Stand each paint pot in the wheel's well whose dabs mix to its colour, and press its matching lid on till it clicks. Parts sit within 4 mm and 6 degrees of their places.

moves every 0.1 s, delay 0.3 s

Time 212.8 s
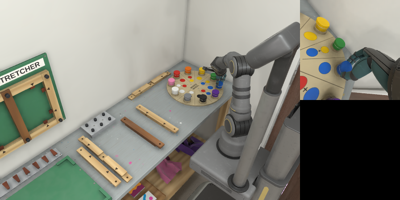C541 R599746573500600500560500580037t513514605i517563606m503563605e592658484

Rt500495500i500506500m500506500
Rt500496500i500504500
Rm500503500
hold
hold
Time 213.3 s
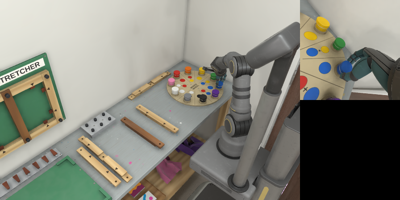C541 R599746573500600500559500580046t513510605i517569606m503568605e592658484

hold
R499494501
R498488499
R494487493
R489492487
R487498485
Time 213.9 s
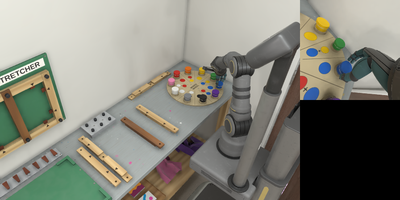C541 R598744573500600500559500580047t513509605i517569606m503569605e592657483

R488503487
R493507492
R496511497
R499513500
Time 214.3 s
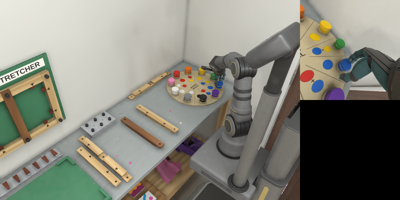C541 R595742568500600500559500580047t513509605i517569606m503569605e593656479

R499515500
R499515500i501500500
hold
R500514500i501500500
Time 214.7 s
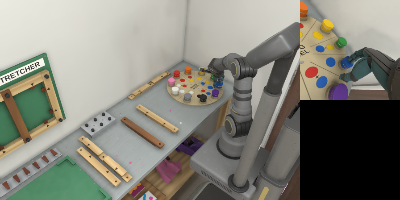C541 R594744568501600502559498580047t513509605i517569606m503569604e592656479

R500514500497500501500
hold
hold
R499501500m500502502
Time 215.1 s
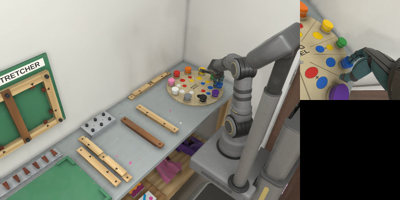C541 R594744568501600503560497580047t513509605i517569605m503568604e592656479

R499487499
R500469494i501500501
R500453485t500497500i500503500m500503500
R500451473t500492500i500508500m500508499
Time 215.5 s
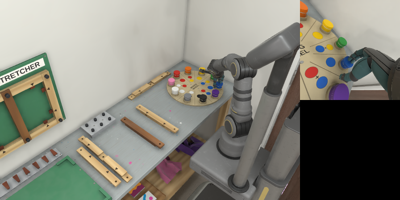C541 R594743568501600501560498580048t513509605i518569605m503570606e592656478

R500455463t500487500i500513500m500513499
R500462458
R500467457m500506500e511504449
R499475464
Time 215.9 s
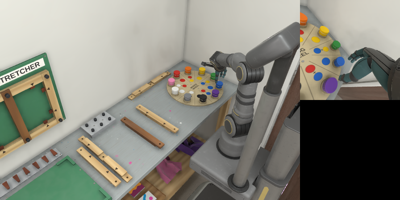C541 R594727559500600501559499580062t513502605i518577606m503577605e597654464

R500482473
R500490485
R500495494
hold
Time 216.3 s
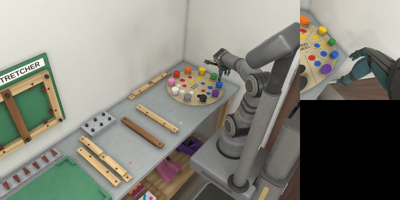C541 R594717545500600501559500580075t513496605i518583606m503583605e601656448

hold
hold
hold
hold
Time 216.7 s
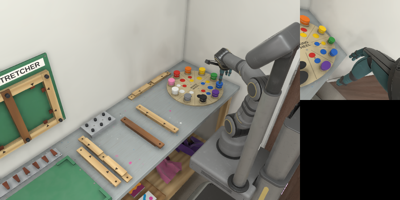C541 R594716544500600500559500580075t513496605i518583606m503583605e602656446

hold
hold
hold
hold
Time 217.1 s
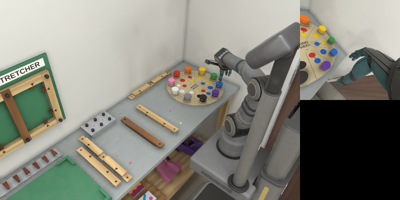C541 R594716544500600500560500580075t513496605i518583606m503583605e602656446

hold
hold
hold
hold
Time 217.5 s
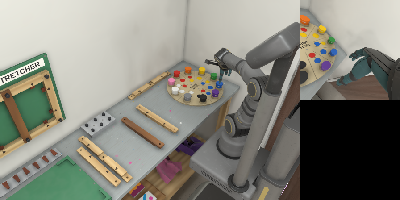C541 R594716544500600500560500580075t513496605i518583606m503583605e602656446

done
